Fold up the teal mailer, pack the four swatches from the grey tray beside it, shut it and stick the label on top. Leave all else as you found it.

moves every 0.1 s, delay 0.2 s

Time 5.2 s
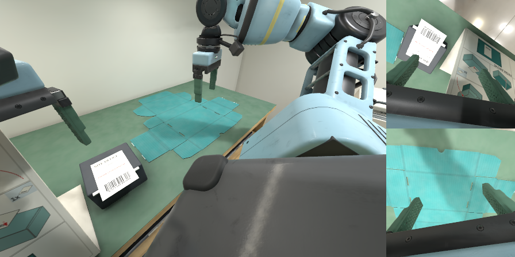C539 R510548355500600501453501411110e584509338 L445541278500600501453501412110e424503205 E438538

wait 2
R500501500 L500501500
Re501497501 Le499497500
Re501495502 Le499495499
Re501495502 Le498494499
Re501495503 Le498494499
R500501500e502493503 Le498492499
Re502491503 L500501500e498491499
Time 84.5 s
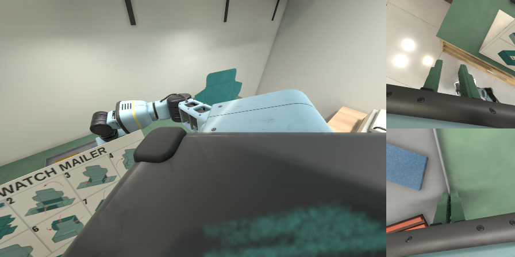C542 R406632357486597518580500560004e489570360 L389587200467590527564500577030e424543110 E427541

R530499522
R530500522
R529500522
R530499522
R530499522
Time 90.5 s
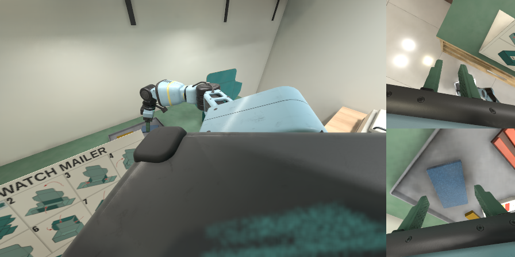C542 R432628399477597497509499400083e515564369 L389588200467590527564500577030e424543110 E427541

hold
R500500500
R500500500500500500464
hold
R500500500
hold
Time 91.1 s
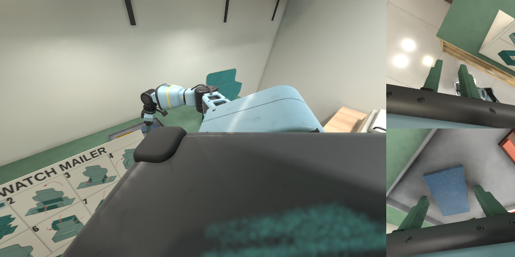C542 R432633399477597498509500400083e513566368 L389588200467590527564500577030e424543110 E427541

hold
hold
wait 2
R500484500
R502467499
R512459494500504500500
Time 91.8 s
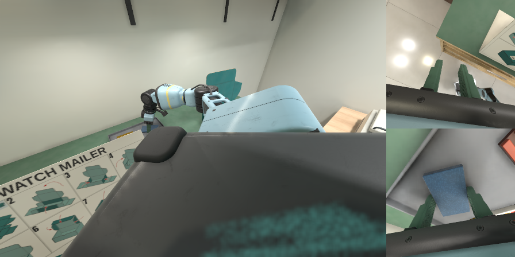C542 R432632399477597498509500400057e513566368 L389588200467590527564500577030e424543110 E427541

R525462487500508499500
R540473481500513500500
R551485478500516500500
R557490480499518500500
R559489483499518500500
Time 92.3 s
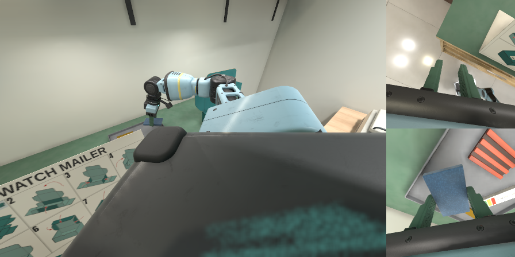C542 R445615392477597502494501400057e528557370 L389588200467590527564500577030e424543110 E427541

R560488488499518500500e556468482
R561488493499518500500
R561487499499518500500
R561487504499518499500
R561488508499518500500e539477469
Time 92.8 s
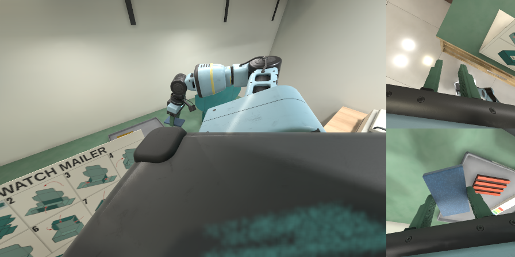C542 R477608385479597509461500408057e559540362 L389587200467590527564500577030e424543110 E427541

R561490511500517500500e537482467
R560494516500516500500
R559498519500516499500
R558499523500516499500
R556500525500515500500
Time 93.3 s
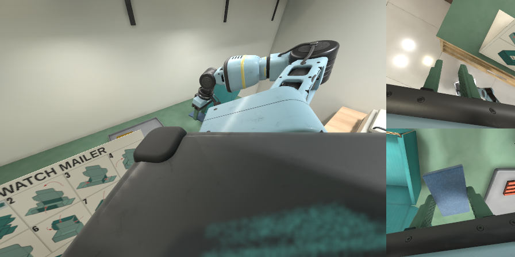C542 R510604391483597515434500425057e579528345 L389588200467590527564500577030e424543110 E427541

R551500525500513500500e513502486
R544500523500512499500e509504491
R540500523501511499500
R536500521501509499500
R522499513500506500500
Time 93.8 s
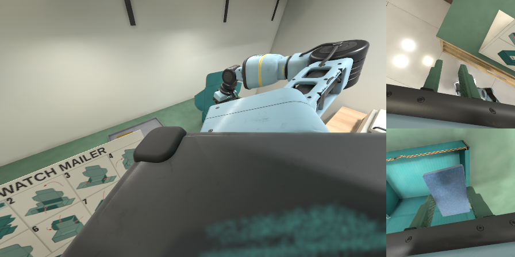C542 R537604404487598518417500444057e587526335 L389588200467590527564500577030e424543110 E427541

R507500504500502500500
hold
hold
hold
hold
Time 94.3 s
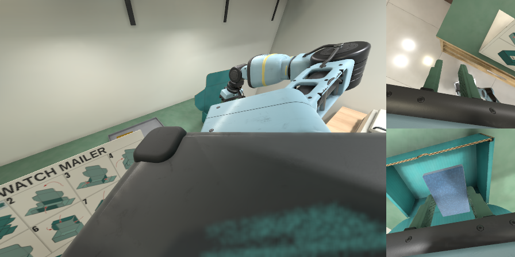C542 R545604409489597520413500450057e588527335 L389588200467590527564500577030e424543110 E427541

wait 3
R496517502
R492534503
R492543502
R497543501
R500538500
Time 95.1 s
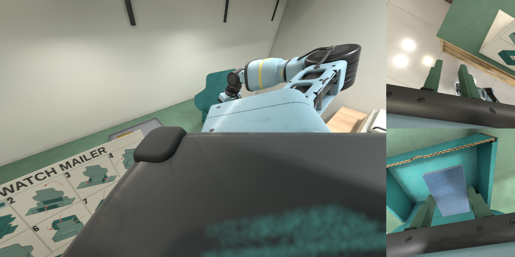C542 R543611409489597519413500450057e586529338 L389588200467590527564500577030e424543110 E427541

R500532500
R500526500
R500520500500501500511
R500510499
R500503499
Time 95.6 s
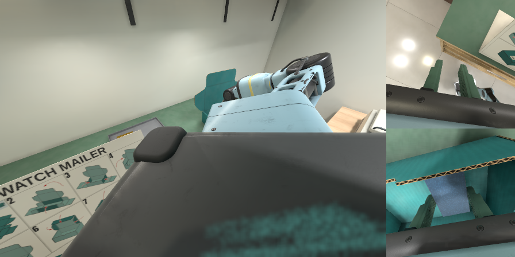C542 R542631410488597519413499450057e582535344 L389588200467590527564500577030e424543110 E427541

hold
hold
hold
R501483500e506496493
R501466499e510490487
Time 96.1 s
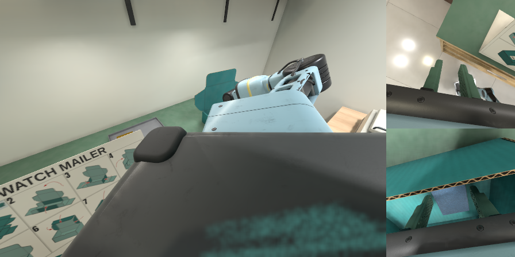C542 R542633409489597519413499451068e582536345 L389588200467590527564500577030e424543110 E427541

R502452496e512484482
R500447493500498500503e511481481
R489451487500493500500e509483483
R475462481499486500504
R461479476499479500500
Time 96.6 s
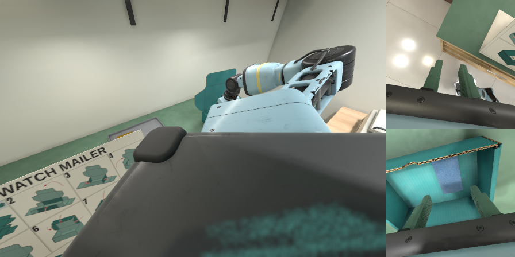C542 R542614408489597520413500450071e586530338 L389588200467590527564500577030e424543110 E427541

R451493473500474500503
R446500473500471500500
R446501474499471500503
R446502475499471501500
R447502477499471501500e481514524
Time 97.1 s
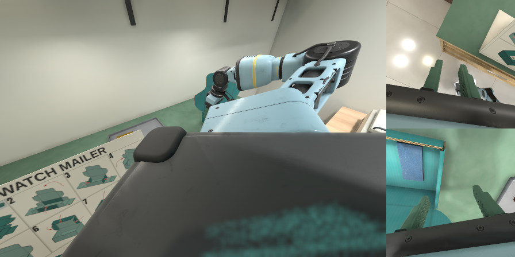C542 R518604394482597513445501417081e585527338 L389588200467590527564500577030e424543110 E427541

R447503479500471500500e476516527
R448505480500471500500e472516528
R448509481499471500500e466517529
R448510483499472500500e463519528
R449511485500472500500e460522526
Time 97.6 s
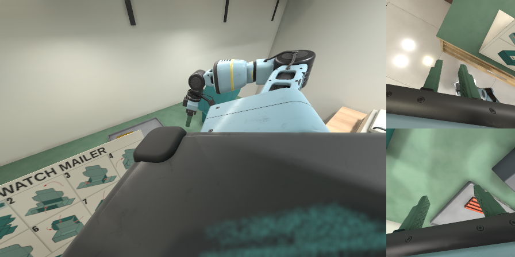C542 R493605383478598502491500400081e573534352 L389588200467590527564500577030e424543110 E427541

R450510487500472501500
R451510488500472501500
R453510490500472500500
R456510492500474500500
R461509493500478500500
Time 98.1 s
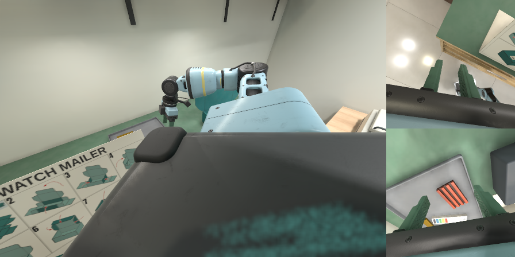C542 R463611375480597489548500412081e551545365 L389587200467590527564500577030e424543110 E427541

R477505496500487500500
hold
hold
R501500500
hold
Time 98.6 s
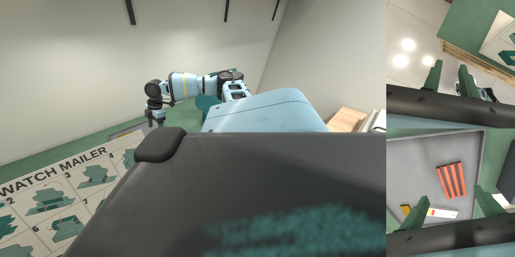C542 R450613372484597484570499428081e534553370 L389587200467590527564500577030e424543110 E427541

hold
R495516493
R490531487
R490535487
R493530492
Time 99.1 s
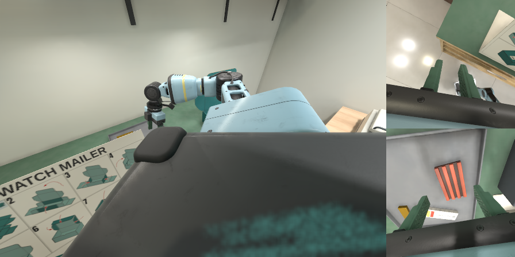C542 R448618370484597484570499428081e533554370 L389587200467590527564500577030e424543110 E427541

R497526496
R499521498
R500512500
hold
R500500500
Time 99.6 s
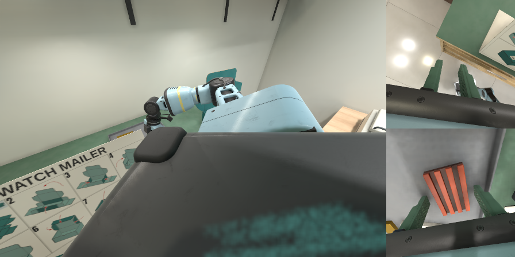C542 R446632367484597484569499428081e529559370 L389587200467590527564500577030e424543110 E427541

R500500500500499500466
hold
R500500500500500500500
hold
hold
